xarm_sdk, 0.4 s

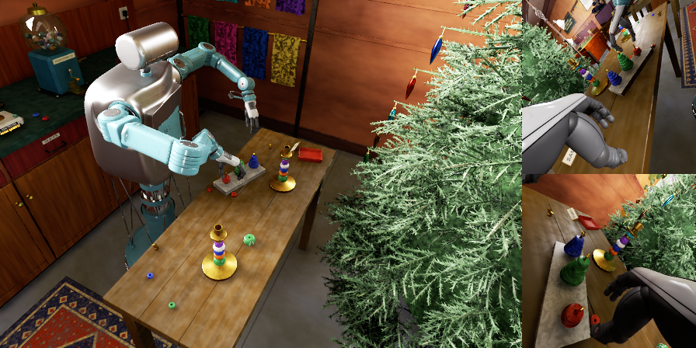R 407 -41 92, 1 -1 -100, 97 25 0, 53, tips 15 13 124, 24 81 125, 6 81 125. L 402 347 103, 0 0 -100, -62 78 0, 50, tips 15 -14 125, 24 -79 125, 6 -79 125. Base. Camera 704 -1074 1010, -12 76 -64, 98 21 6
right.set_servo_cartesian([406.9, -40.8, 91.6, 179.8, 0.4, 104.7])
right.set_gripper_position(469)
right.move_thumb(14.7, 12.9, 124.2)
right.move_index(23.8, 80.8, 125.4)
right.move_middle(6.2, 80.9, 124.8)
left.set_servo_cartesian([402.0, 347.2, 103.0, 179.9, 0.0, -141.7])
left.set_gripper_position(443)
left.move_thumb(14.9, -14.1, 124.7)
left.move_index(23.8, -79.1, 125.2)
left.move_middle(6.0, -79.2, 125.3)
base.move(0.0, 0.0, 0.0)

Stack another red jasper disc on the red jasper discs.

right.set_servo_cartesian([425.8, -56.3, 62.6, 179.7, 0.1, 126.2])
right.set_gripper_position(471)
right.move_thumb(14.8, 12.7, 124.2)
right.move_index(23.7, 81.0, 125.4)
right.move_middle(6.1, 81.0, 124.8)
left.set_servo_cartesian([401.8, 347.0, 102.6, 179.9, 0.0, -141.7])
left.set_gripper_position(444)
left.move_thumb(14.9, -13.9, 124.7)
left.move_index(23.7, -78.8, 125.2)
left.move_middle(5.9, -79.3, 125.3)
base.move(0.0, -0.1, 0.0)
